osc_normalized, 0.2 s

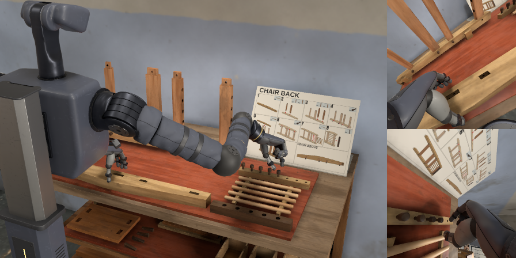R 570 -545 91, -24 -44 -87, 86 -51 2, 14, tips 15 27 124, 15 67 126, 6 43 74, -10 40 66, -22 40 60. L 319 -3 69, 0 -8 -100, -100 1 0, 88, tips 15 4 124, 21 -98 125, 4 -98 125, -13 -99 122, -28 -98 106. Base. Camera -985 -917 1000, 82 38 -43, 41 -91 -1

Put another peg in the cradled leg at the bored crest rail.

[0.058, -0.011, -0.069, -0.010, 0.009, 0.011, 0.72, 0.000, 0.000, 0.000, 0.000, 0.000, 0.000, 0.000, 0.000, 0.000, 0.000, 0.000, 0.000, 0.000, 0.000, 0.000, 0.000, 0.000, 0.000, 0.000, 0.000, 0.000, -0.83, 0.000, 0.000, 0.000, 0.000, 0.000, 0.000, 0.000, 0.000, 0.000, 0.000, 0.000, 0.000, 0.000, 0.000, 0.000, 0.000, 0.000, 0.000]
